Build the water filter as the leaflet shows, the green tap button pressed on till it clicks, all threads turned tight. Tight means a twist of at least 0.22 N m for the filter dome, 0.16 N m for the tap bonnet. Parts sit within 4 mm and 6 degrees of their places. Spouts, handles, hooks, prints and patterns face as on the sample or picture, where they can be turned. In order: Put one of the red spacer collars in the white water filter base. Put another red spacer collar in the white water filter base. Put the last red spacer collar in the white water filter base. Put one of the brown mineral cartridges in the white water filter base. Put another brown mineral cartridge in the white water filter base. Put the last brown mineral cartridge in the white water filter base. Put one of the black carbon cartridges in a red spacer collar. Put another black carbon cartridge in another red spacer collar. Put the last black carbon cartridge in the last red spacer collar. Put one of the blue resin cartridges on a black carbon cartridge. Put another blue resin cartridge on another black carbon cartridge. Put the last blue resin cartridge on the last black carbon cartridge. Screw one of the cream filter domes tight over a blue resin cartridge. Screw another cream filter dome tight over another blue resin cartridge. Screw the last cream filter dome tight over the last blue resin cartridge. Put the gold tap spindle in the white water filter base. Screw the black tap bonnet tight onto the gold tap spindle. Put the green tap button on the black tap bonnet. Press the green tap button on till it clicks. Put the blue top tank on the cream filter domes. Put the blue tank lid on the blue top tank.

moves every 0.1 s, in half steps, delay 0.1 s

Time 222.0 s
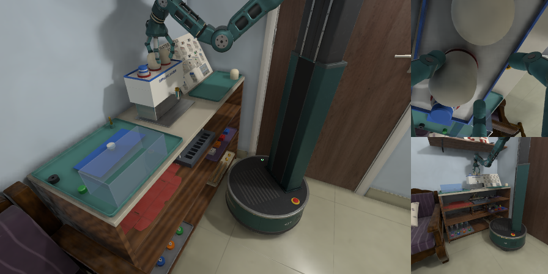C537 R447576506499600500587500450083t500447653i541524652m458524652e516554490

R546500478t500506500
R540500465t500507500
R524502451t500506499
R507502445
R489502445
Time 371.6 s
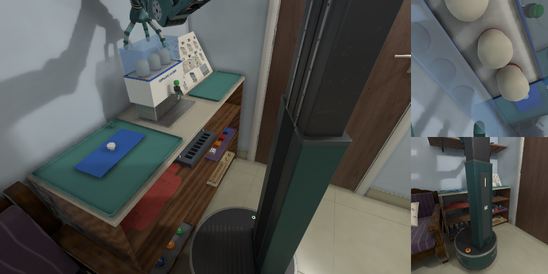C537 R431562507500600500511500401148t500412649i585549644m421546647e473520439

R502506498t502508503i484485509m503501501
R500504500t502508503i484485509m504501501
R500504500t502508503i484485509m503501501
R500504500t502508503i484485509m503501501
R502504498t502508503i484485509m503502501
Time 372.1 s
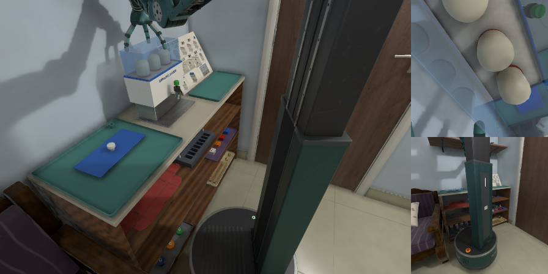C537 R431564507500600500511500401148t500412649i585549644m421546647e473521439

R502504498t502508503i484485509m503501501
Rt502508503i484485509m504501501
R500500500t502508503i483485509m504501501
Rt502508503i483485509m504501501
Rt502508503i483485509m503501501
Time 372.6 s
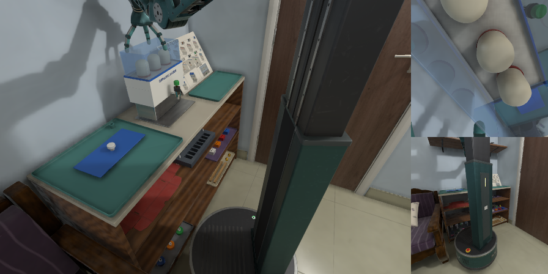C537 R431565507500600500511500401148t500412649i585549644m421546647e473522438

Rt501505502i491492506m502501501
Rt500501500i499499501m501500500
Rt500499499i501500499m499500499
Rt500498499i501500499m498501499
Rt500497499i501500499m497502498
Rt500497498i501501499m497502498
Rt500488491i507504495m491505494
Rt500486490m490506494
Ri505503497
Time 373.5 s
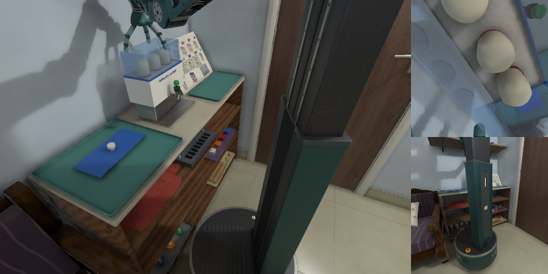C537 R431565507500600500511500401148t500406646i589552640m416548644e473521438

Ri502501499m496503497
Rt500498498i499500500
Rt500499499m499501499
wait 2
R500494500
R500484500
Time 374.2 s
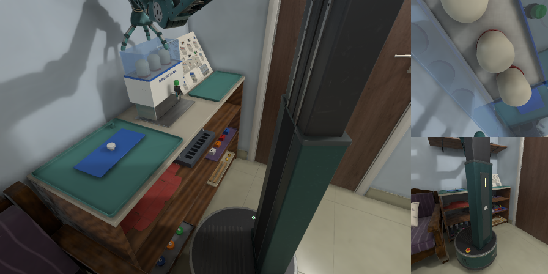C537 R431565507500600500511500401148t500394637i591553639m408553639e473521438

R500468500
R500452500
R500446500
R500454498
R500470498
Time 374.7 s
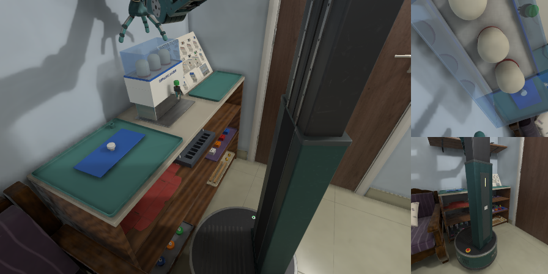C537 R431555507500600501511501401148t500394637i591553639m408553639e472518440

R500486500
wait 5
R500500498
hold
hold
hold
R495500480t500505504i495497503m505497502
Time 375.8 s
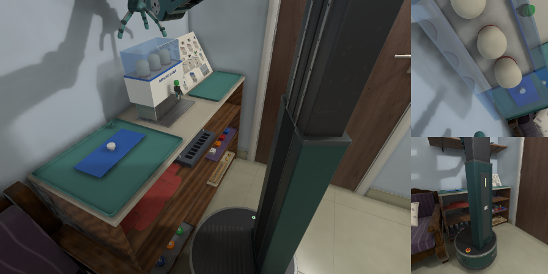C537 R431552507500600500511500401148t500394637i591553639m408553639e472516440

R487500459500498500500t500511509i490494508m509495507
R475498431502496500500t500511509i489494508m511494508
R468494407504492499500t500511508i490494508m510494508
R462496394504492501500t500510506i489494507m512493508
R462500390502492500500t500510505i490494505m511494506
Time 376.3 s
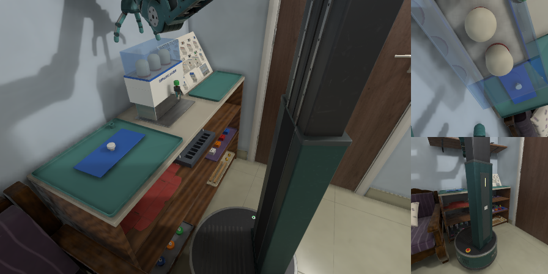C537 R427551494500600502514502401148t500406647i581547647m418547646e469525433

R462510392502492500500t500508504i490494503m510494504
R464520394502492500500t500506502i492495501m509495501
R467538399500494500500t500506501i490494501m510494501
R468550405498494500500t500507500i489494500m511494500
R473566413498496498500t500507500i489494500m511494500
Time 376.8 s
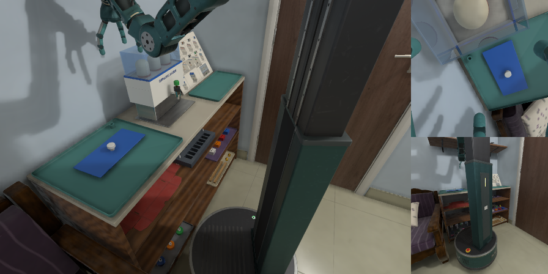C537 R417555466499600505521505402139t500419652i566538652m434538652e466537416

R476578420498496498500t500510500i490494500m510494500
R478600424t500516502i489494500m510494500
R478622426487494496500t500525505i489494500m511494500
R479644430479494491500t500533508i490494500m510494500
R482660438470496486500t500537510i490494500m510494500
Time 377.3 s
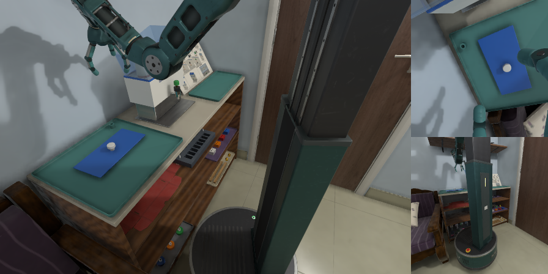C537 R411568446493599515523516404126t500401642i549528652m450529652e469548400

R482448549505502505500t500517503i510506500m491505500
Rt500502501m488507500
Rt500495500
hold
hold
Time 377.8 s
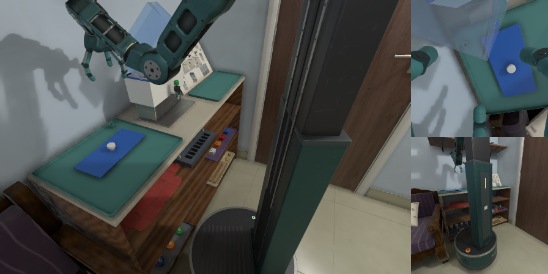C537 R408571447494599516524517404110t500436653i554531653m446531653e469549399

R494502501498500500500
hold
hold
hold
hold
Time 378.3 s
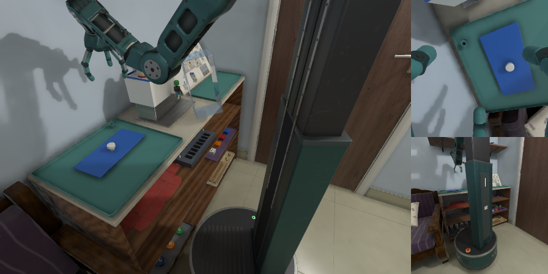C537 R408570447494599515524516404113t500435653i556532652m444532652e469549399

hold
hold
hold
hold
hold
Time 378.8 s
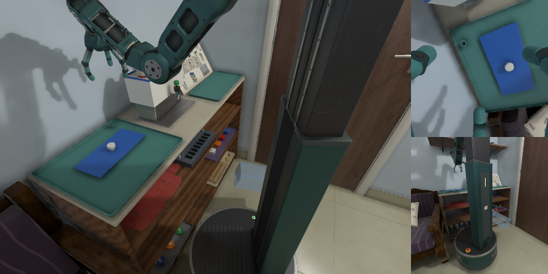C537 R408570446494599515524516404113t500435653i556532652m444532652e469549399

hold
hold
hold
hold
hold
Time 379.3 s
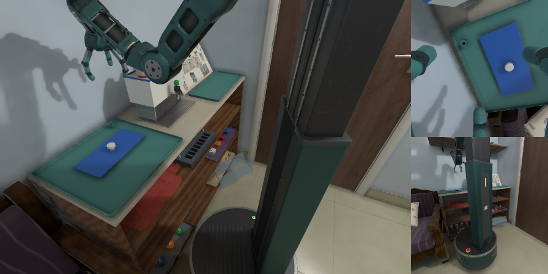C537 R408570446494599515524516404113t500435653i556532652m444532652e469549399

hold
hold
hold
hold
hold
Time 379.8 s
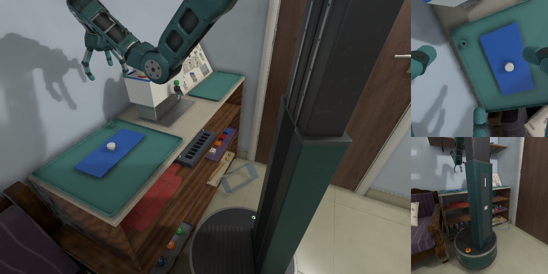C537 R408570446494599515524516404113t500435653i556532652m444532652e469549399

hold
hold
hold
hold
hold
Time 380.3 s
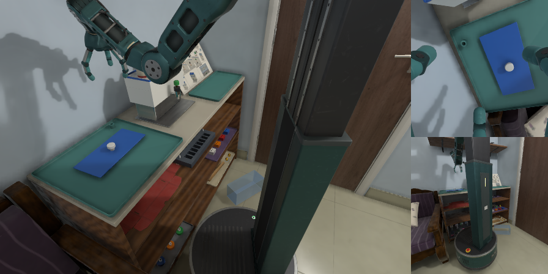C537 R408570446494599515524516404113t500435653i556532652m444532652e469549399

hold
R518510496493504505500t500506500i498499500m502499500
R537520491485508512500t500512500i493496500m507496500
R559532486478512519500t500514500i489494500m510494500
R570538481475514521500t500508500i489494500m510494500
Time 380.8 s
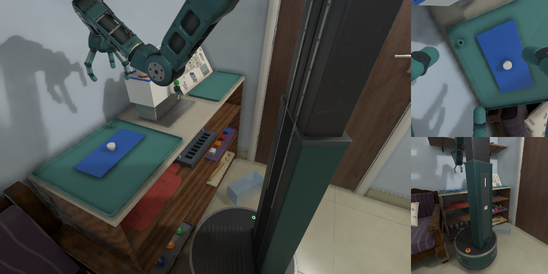C537 R412572445490599510520512403106t500441653i554531652m446531652e473551399

R576542480473516524500i489494500m510494500
R574542478473516526500t500502500i490494500m510494500
R574542480475516527500t500504500i490494500m510494500
R574544482475516527500t500509500i496498500m504498500
R571548491475514527500t500511500i496498500m504497500
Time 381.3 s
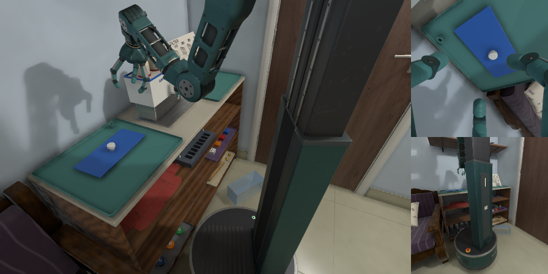C537 R430582440468594491506492400075t500450653i538522652m462522652e495563396

R564548500476512529500t500503499i495497499m505497499
R552542510479508525500t500512497i480489494m520489494
R536534514484504520500t500501500i499499500m501499500
R517520510t500514497i487493496m513493496
R504508503498500502500t500498502i509505503m492505503
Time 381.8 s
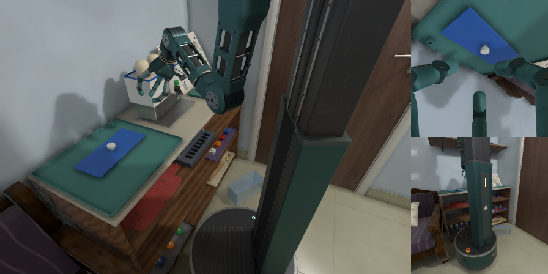C537 R444593440446581477501474404045t500464651i524514650m475514650e513568388

Rt500497501
hold
hold
B499500500
B490500500
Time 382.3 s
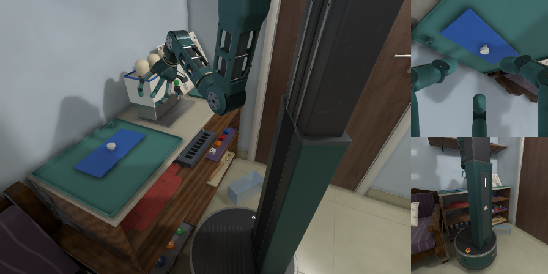C537 R445594440445580477501473404059t500462652i533519653m468519653e513568388

B475500500
B460500500
B452500500
B454500500
B466500500
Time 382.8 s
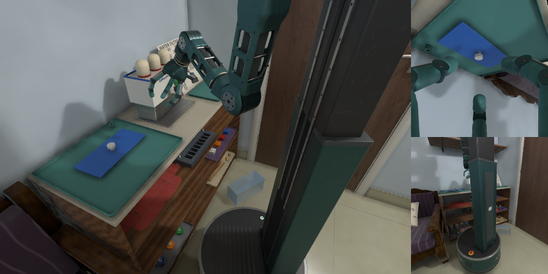C537 R459594439445580477501473404060t500462652i533519653m467519653e528568387

B484500500
B498500497
B503500491
B504500482
B504500473
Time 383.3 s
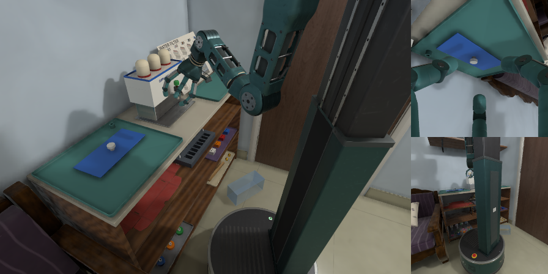C537 R468594440445580477500473404060t500462652i533519653m467519653e537568386

R512494500 B504500465
B504500458
R498500502 B505500451
B507500445
B508499438
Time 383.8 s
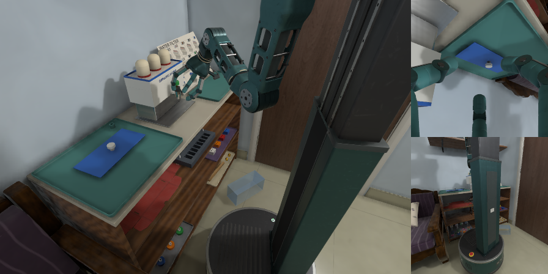C537 R476594452442580485488473405060t500462652i533519653m467519653e536568390

B509499433
R504500501 B509499428
B509499425
B510499421
B510499418
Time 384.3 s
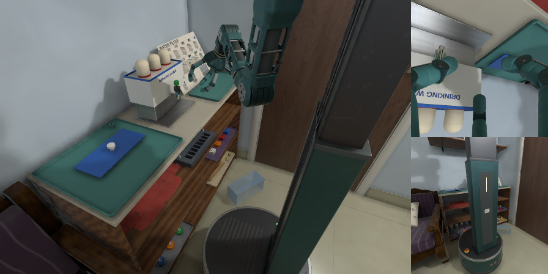C537 R493594472440580499465473410060t500462652i533519653m467519653e536568398

B511499416
B511499414
B511499414
B510499413
B510499414
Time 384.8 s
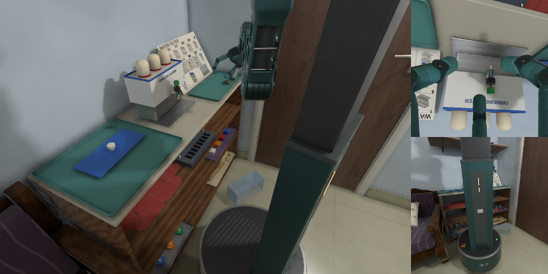C537 R520594490443580518439473425060t500462652i533519653m467519653e539568406

B510499416
B510499419
B510499422
B510499425
B509499430
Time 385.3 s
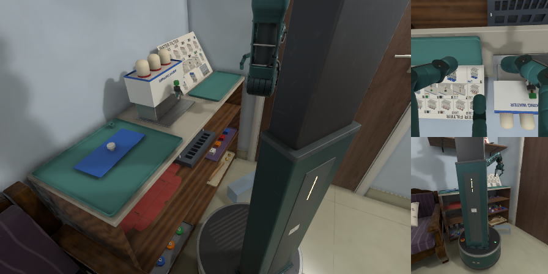C537 R552594499451580534420473447060t500462652i533519653m467519653e544568413

B508499435
B507499441
B506499446
R498500500 B506499453
B505499460
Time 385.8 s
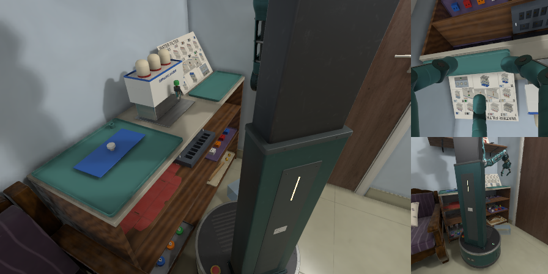C537 R576594499460580545410473467060t500462652i533519653m467519653e549568418

B504499468
B503499476
B502499484
R498500500 B501499492
hold
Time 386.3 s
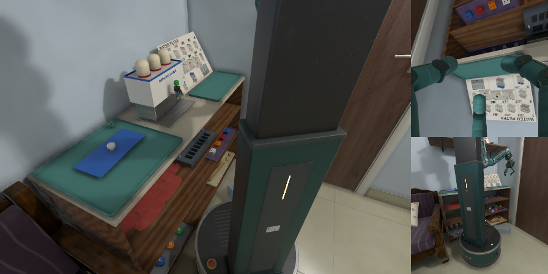C537 R588594497465580549406473477060t500462652i533519653m467519653e552568419

hold
B500500500
R500502500
R500506500e500508500
R500514500e500516500
R500522500e500522500
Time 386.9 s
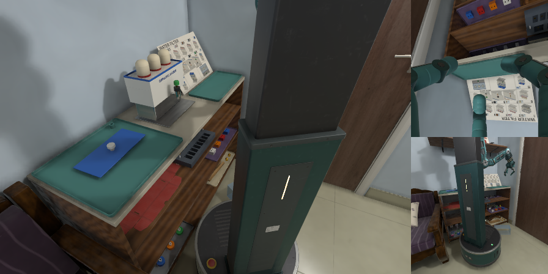C537 R588595497465580549406473478060t500462652i533519653m467519653e552569419

R500528500e500528500
R500536500e500536500
R500542500e500542500
R500546500e500544498
R500552500e498544496
